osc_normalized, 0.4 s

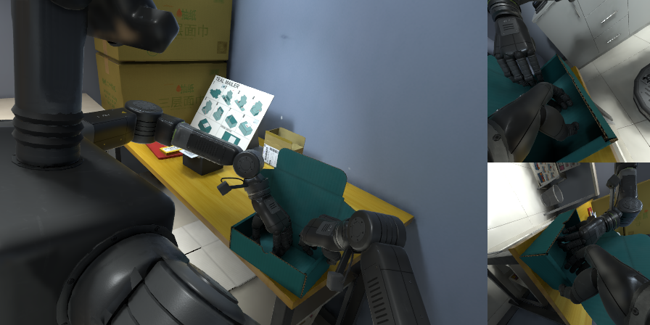R 510 -165 69, 50 3 -87, -2 100 2, 33, tips 15 22 124, 21 70 125, 4 69 125, -12 70 121, -27 72 109. L 481 -34 18, 0 3 -100, 3 100 3, 35, tips 15 -22 124, 21 -72 126, 4 -72 125, -13 -72 122, -27 -74 109. Base. Camera -44 -362 549, 70 57 -43, 67 -74 10

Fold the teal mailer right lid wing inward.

[-0.047, 0.003, 0.133, 0.124, 0.223, 0.054, 0.34, 0.001, 0.008, 0.000, 0.000, 0.000, 0.000, 0.000, 0.000, 0.000, 0.000, 0.000, 0.000, 0.000, 0.000, 0.000, 0.000, 0.000, 0.000, 0.000, 0.000, 0.000, 0.27, 0.000, 0.000, 0.000, 0.000, 0.000, 0.000, 0.000, 0.000, 0.000, 0.000, 0.000, 0.000, 0.000, 0.000, 0.000, 0.000, 0.000, 0.000]
